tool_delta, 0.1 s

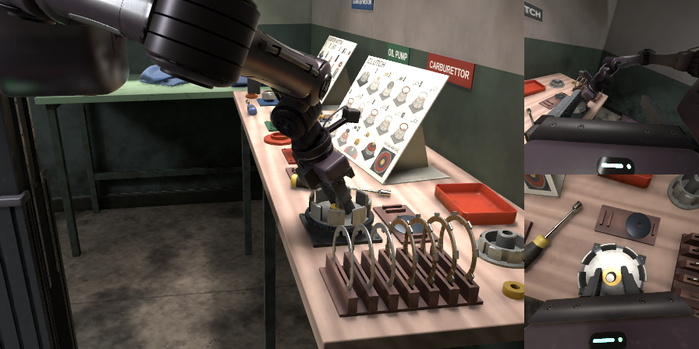R 143 363 799, 43 88 22, 46 0 -89, 34. L -70 117 991, 39 7 -92, -88 -25 -39, 110. Base. Camera 388, 0 36 93, 100 1 0

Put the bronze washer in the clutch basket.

R499499501500500500513 L500500500 B500500500
